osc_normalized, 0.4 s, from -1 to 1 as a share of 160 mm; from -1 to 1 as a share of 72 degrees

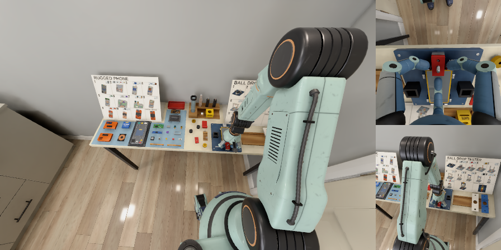R 336 -76 30, -4 0 -100, 65 76 -2, 38, tips 0 -27 133, 23 13 132, -24 13 133. Base. Camera 42 202 744, 54 -6 -84, -11 -99 0

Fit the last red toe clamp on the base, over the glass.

[0.000, 0.000, 0.069, 0.000, 0.000, 0.000, 0.46, 0.000, 0.000, 0.000, 0.000, 0.000, 0.000, 0.000, 0.000, 0.000, 0.000, 0.000, 0.000]
